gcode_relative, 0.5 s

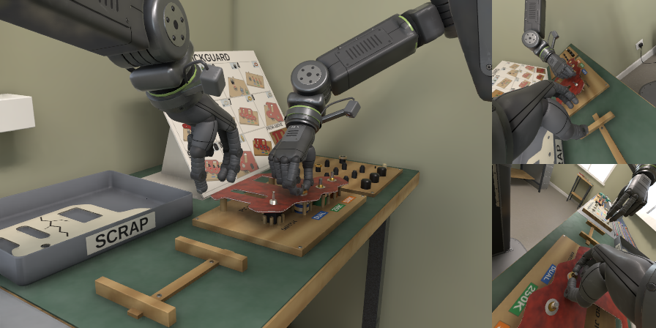R 439 -28 29, -15 -4 -99, -33 94 1, 3, tips 14 28 89, 15 50 90, 6 36 60, -8 33 52, -18 33 48. L 383 178 108, 0 0 -100, -38 92 0, 40, tips 13 -13 104, 20 -66 105, 6 -65 105, -8 -34 56, -18 -33 50. Base. Camera -68 461 273, 78 -57 -26, -59 -81 1

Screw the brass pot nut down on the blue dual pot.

T1 G91 G1 X-0.1 Y0.7 Z0.3 A0.1 B-0.3 C9.8 S6.2
T1 M100 (thumb) -1.3 -8.6 4.0
T1 M100 (index) -0.8 8.9 3.5
T1 M100 (ring) 0.2 0.1 1.6
T1 M100 (little) -0.4 0.0 1.1
T2 G91 G1 X0.0 Y0.0 Z0.0 A0.0 B0.0 C0.0 S39.4
